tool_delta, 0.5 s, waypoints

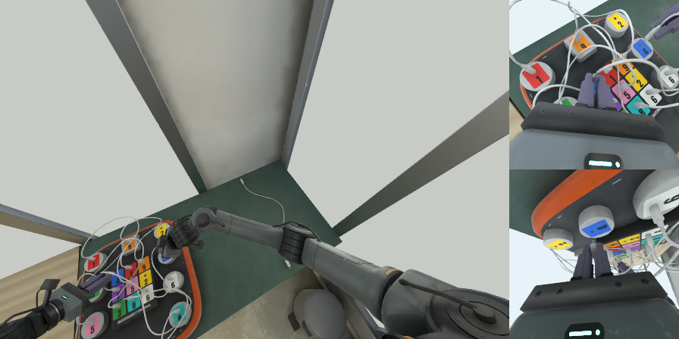R -348 706 125, -64 77 -9, 14 0 -99, 10. L -521 701 32, 24 72 65, 94 0 -35, 10. Base. Camera 1671, 0 82 57, 100 0 0

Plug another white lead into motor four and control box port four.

R516500516500500500490 L484502515500500500491 B500500500
